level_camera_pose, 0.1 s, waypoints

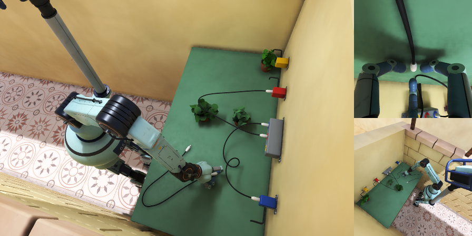R 32 1028 247, 54 83 12, 22 -28 94, 33, tips 0 -24 132, 21 12 132, -21 12 132. Base. Camera 1043, -13 87 48, 99 15 0
R508757312554583512522472594033t500500500i500500500m500500500 B500500500

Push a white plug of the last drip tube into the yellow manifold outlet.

R508759312555583512522472594033t500499500
